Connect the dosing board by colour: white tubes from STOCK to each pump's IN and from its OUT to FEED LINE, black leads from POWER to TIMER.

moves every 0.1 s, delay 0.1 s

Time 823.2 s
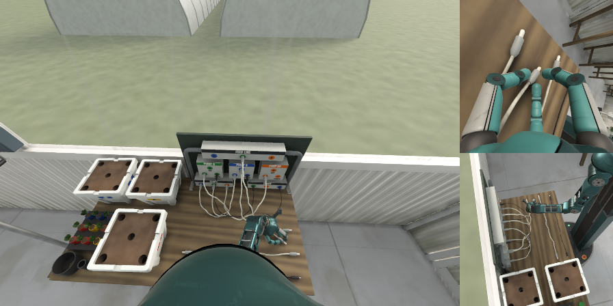C548 R564725307563571469493465407023t500480653i517510652m483510652e503649254

R501508501
hold
Rt500497501
R499503498
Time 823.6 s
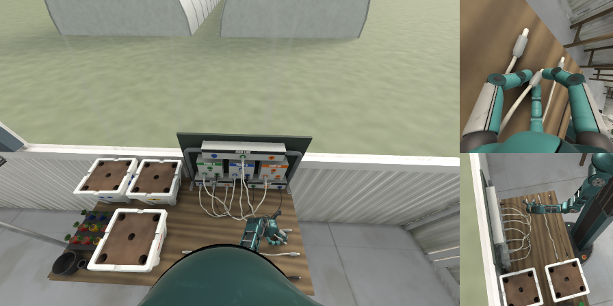C548 R565728307564571469494465406021t500483651i517510652m484509652e504648256

Rt500496502m498501501
Rt500507501m509495501
Rt500521494m519489491
Rt500520494m518490491
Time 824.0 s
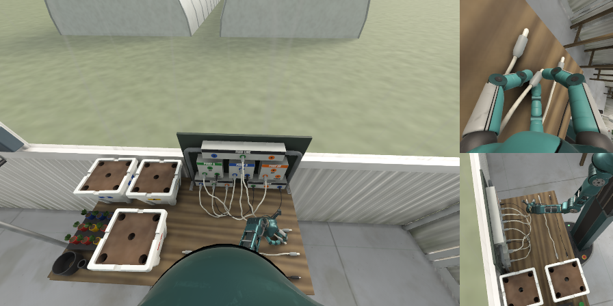C548 R565728308563571470494465406017t500485652i517510652m486508653e504648256

Rt500516494m514491491
Ri498499500m513491492
Rt500509496i497498499
hold
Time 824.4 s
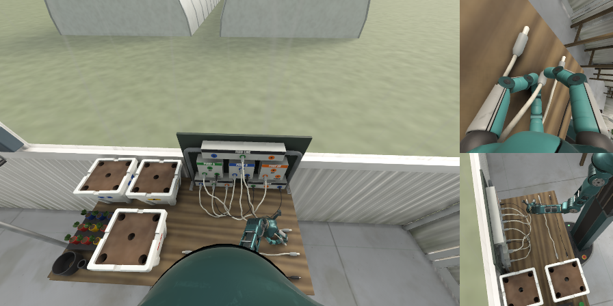C548 R565728307563571469494465406008t500496650i521512653m493504650e504648256

hold
hold
hold
Rt500486502i494496499m492504502
Rt500483502i495497499m490506503
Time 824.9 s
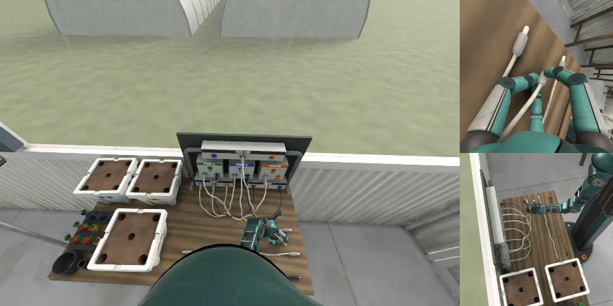C548 R565728307563571469494465407008t500496651i521512653m492505650e504648256

Rm490506502
Rt500489501i497498498m493504501
Rt500491501m494504501
Rt500492502i500500499
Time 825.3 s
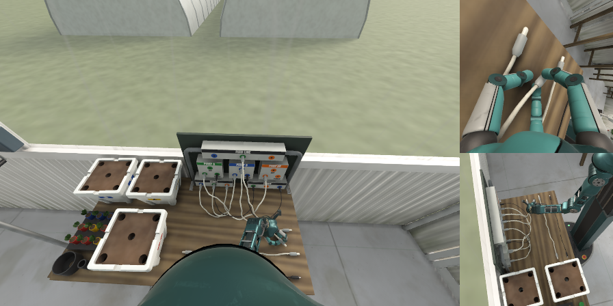C548 R565728307563571469494465406018t500484651i516510653m485509651e504648256

R499498500t500492503i502501501m494503502
R499491500t500494502i499500500m498501501
R498479502500497500500t500506498i490494495m510494495
R496467503499494499500t500518492i480489488m522487488
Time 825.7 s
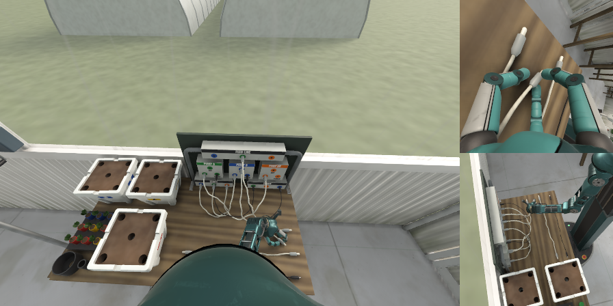C548 R565726307563571469494465407027t500477653i517510652m480511653e504649254

R491466503498491499500t500524488i474485481m528484481
R487472503499489500500t500496502i507504503m496502503
R486482502500489500500t500489506i513507507m489507506
R487495500500489500500
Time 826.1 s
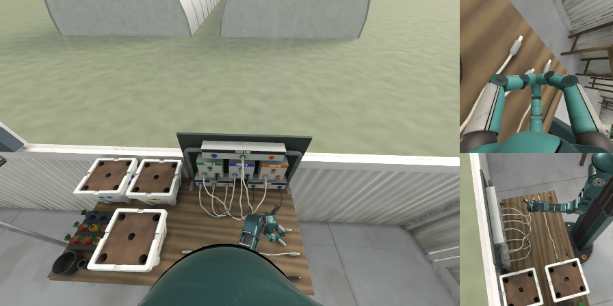C548 R561713309567571477506464407000t500491647i505503646m493504646e500649246

R491511499501491500500
R496525499501495500500
R499528499t500499500
R500521500
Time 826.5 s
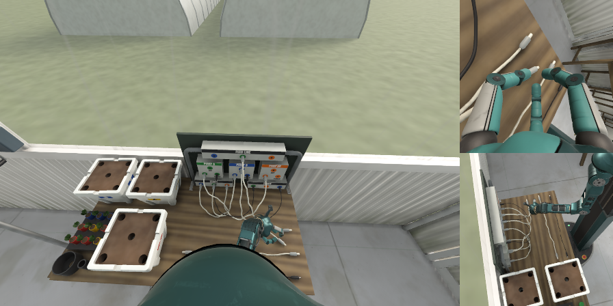C548 R557716309569571486518465408023t500480653i517510652m483510652e498649242

R500512501
hold
hold
hold
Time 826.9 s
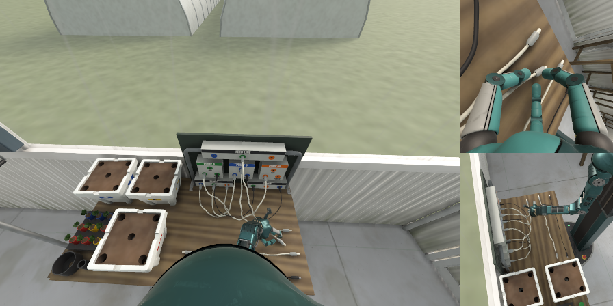C548 R557722309569571486518465408024t500480652i517510653m483510652e499649243

R500501500
R500501500
hold
hold
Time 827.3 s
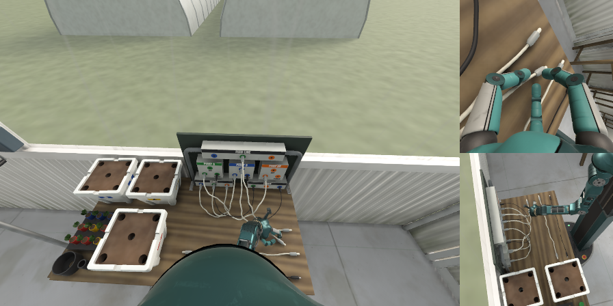C548 R557723309569571486518465408024t500480652i517510653m483510652e499649244

hold
hold
R499489500
R498477501500502500500
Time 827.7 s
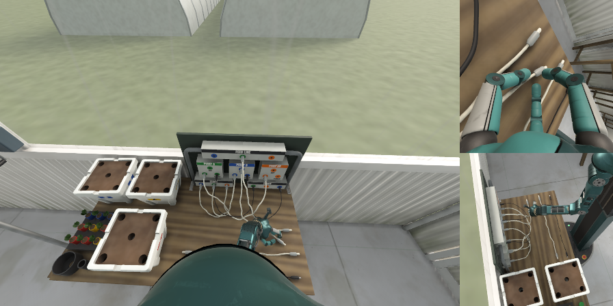C548 R557723309569571486518465408024t500479652i517510653m483510652e499649244

R495470503499507500500
R492468506499512500500
R489473510500513500500
R487482511500511500500
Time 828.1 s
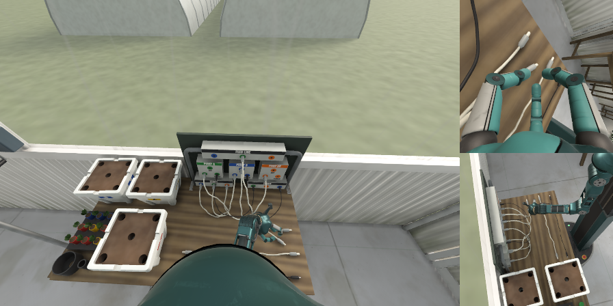C548 R555710310568571479509464407024t500479652i517510653m483510652e499649244

R489498509500509500500
R492511506500508500500
R496516503500505500500
R499514501
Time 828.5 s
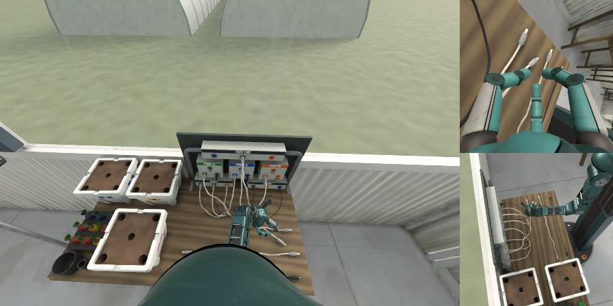C548 R550709313564571470495465407024t500479652i517510653m483510652e500649250

R500508500
R500503500
hold
hold
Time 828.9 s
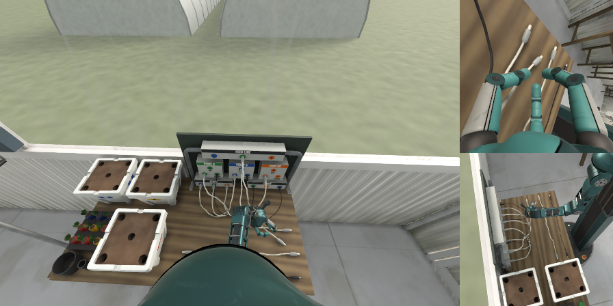C548 R550712314563571469494465407024t500479652i517510653m483510652e500649252

hold
R508501495
R516502491500501500500
R520502489
R520502490
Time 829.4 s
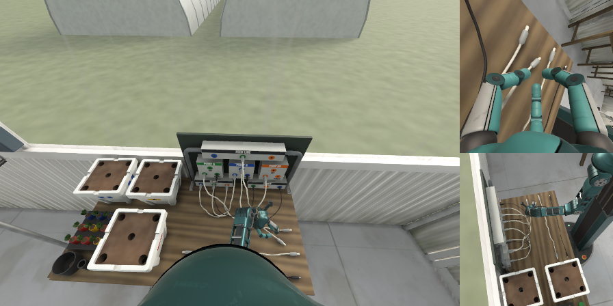C548 R553713312563571468493465407024t500479652i517510653m483510652e501649251

R519502490
R518503491
R513509493
R507515496
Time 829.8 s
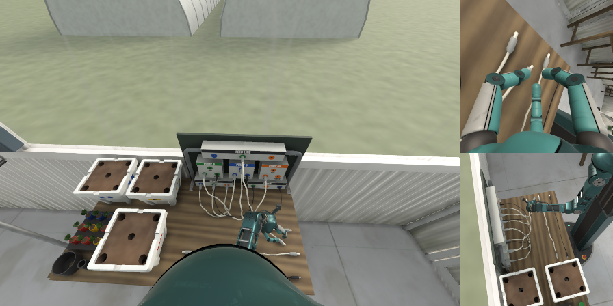C548 R562714307563571468493465407024t500479652i517510653m483510652e501649250

R504518498
R503518498
R501516498
R500514499
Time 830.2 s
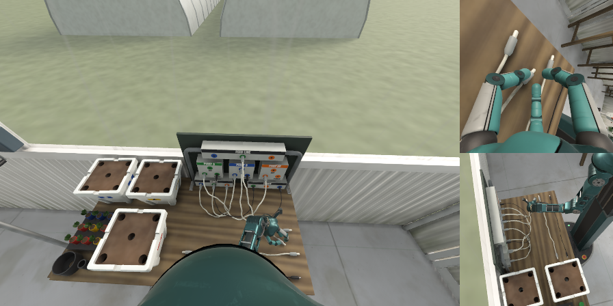C548 R564721306563571468493465407024t500479652i517510653m483510652e502649252

R500511500
R500507501
R500504500
hold
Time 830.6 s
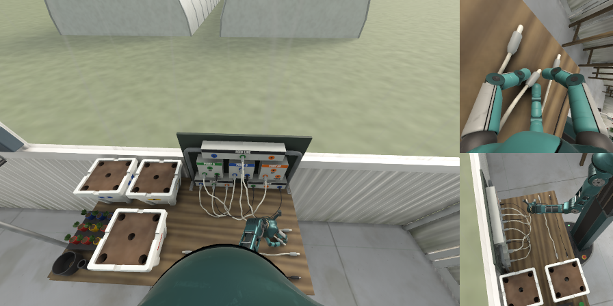C548 R564726306563571468493465407024t500479652i517510653m483510652e503649254

hold
hold
Rt500505501m505497499
Rm506496498
Rm506496498
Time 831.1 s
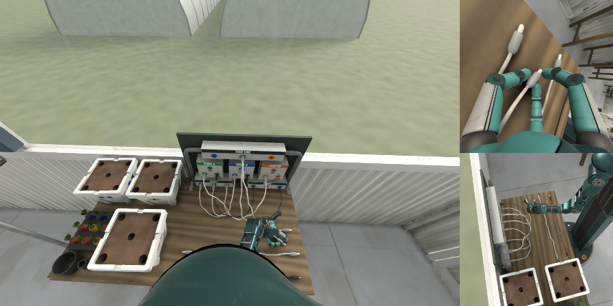C548 R564727306563571468493465407021t500482653i517510653m484509652e503649254

Rt500506500m507496497
Rm507496496
hold
Rt500508498
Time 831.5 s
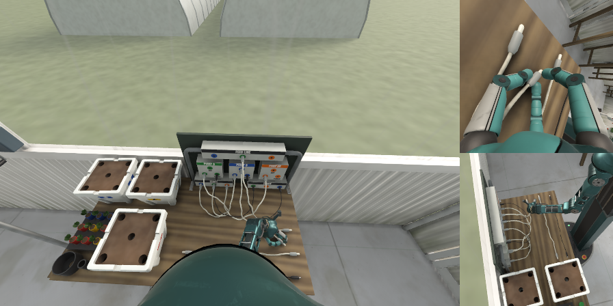C548 R564727306563571468493465407018t500484655i517510653m487508651e503649254

Rt500510497
Rt500512495
hold
hold
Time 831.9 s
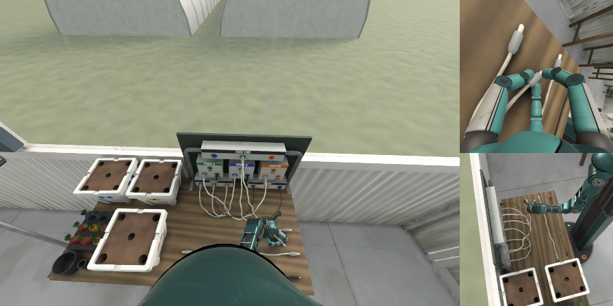C548 R564727306563571468493465407017t500486655i517510653m486508651e503649254

hold
hold
R500495500
R499490500
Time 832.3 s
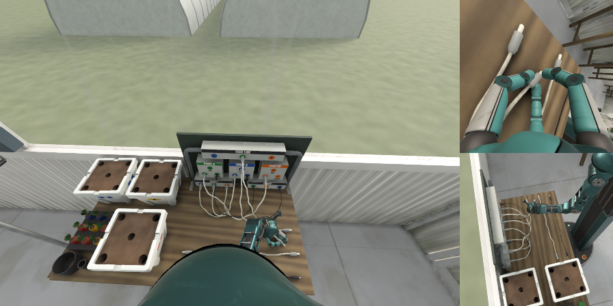C548 R564726306563571468493465407017t500488654i517510653m485509651e503649254

R499485500
R500481500
R500482500
R500486500
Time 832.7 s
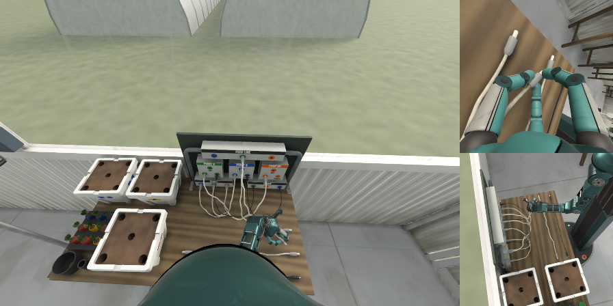C548 R564720306563571469493465407017t500488654i517510653m485509651e502649251

R500492500
hold
hold
hold
R500494500t500515493
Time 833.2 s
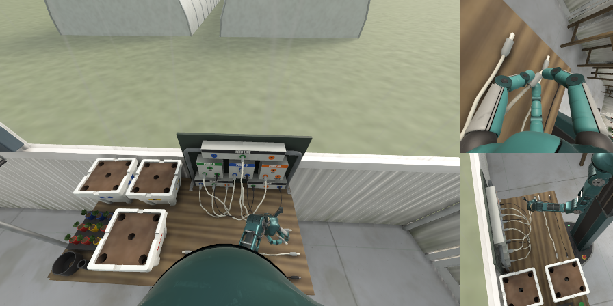C548 R564717306563571468493465407017t500488654i517510653m485509651e501649250

R500489500t500521489
R500492500t500526484
Rt500526482
Rt500519485
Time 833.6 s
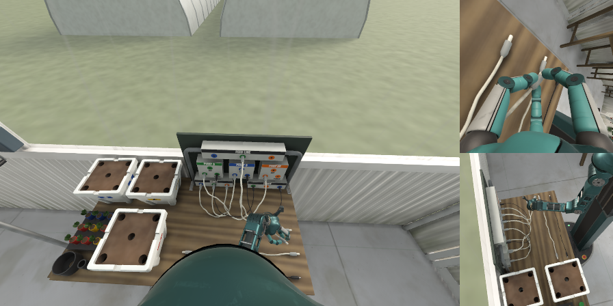C548 R564714306563571468493465407014t500499649i517510653m479512654e501649249

Rt500503497
hold
Rt500485512m515492496
Rt500485508m519489492
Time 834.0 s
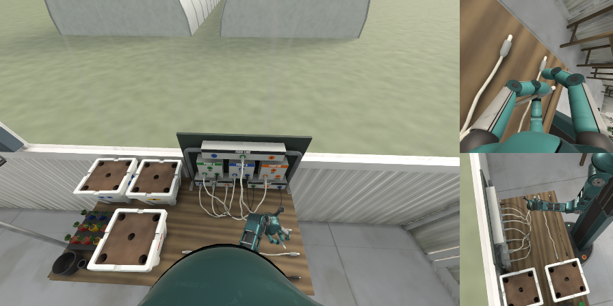C548 R564714305563571468493465407019t500515637i517510653m484509651e501649249

Rt500482505
Rt500493500
Rt500501498
Rt500504499
